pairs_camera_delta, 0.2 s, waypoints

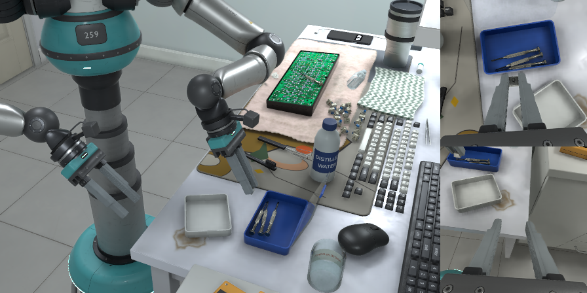R -184 115 986, 71 69 15, -35 53 -77, 39. L 64 83 1055, 42 84 34, -44 52 -73, 15. Camera 741, 0 -82 -57

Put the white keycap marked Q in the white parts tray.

R: position x=+0 y=+0 z=+0 | L: position x=-48 y=+8 z=-10 rotation rx=+0.0 ry=+5.8 rz=+4.0 grip=-5
